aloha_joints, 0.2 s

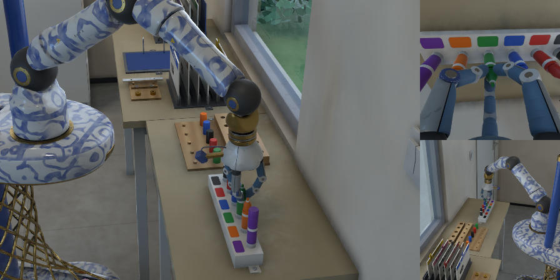R joints 7 47 -15 76 19 59 -109, 605 -126 93, 2 9 -100, 13 99 10, 9, tips 0 -10 144, 11 7 145, -12 7 145. Torso joints 510. Base. Camera 758 -1244 867, -18 85 -49, 98 22 3
[0.117, 0.828, -0.254, 1.331, 0.332, 1.030, -1.906, 0.06, 0.000, -0.010, 0.144, 0.011, 0.007, 0.145, -0.012, 0.007, 0.145, 0.510, 0.000, 0.000, 0.000]

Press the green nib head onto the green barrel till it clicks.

[0.111, 0.813, -0.258, 1.334, 0.318, 1.048, -1.894, 0.08, 0.000, 0.008, 0.133, -0.015, -0.008, 0.125, 0.015, -0.009, 0.126, 0.509, 0.000, 0.000, 0.000]
